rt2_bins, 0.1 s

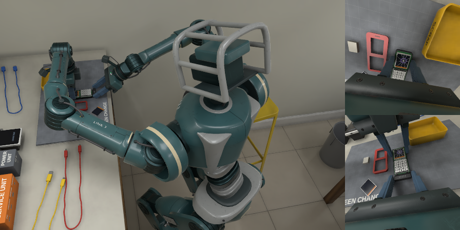R 523 138 26, 41 68 -61, 85 -52 0, 47. L 572 217 31, 1 -1 -100, 85 -53 1, 42. Base. Camera -314 570 921, 44 -49 -75, -69 -72 6

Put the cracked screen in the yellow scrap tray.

0 128 128 128 128 128 128 169 128 128 128 128 128 128 157 128 128 128
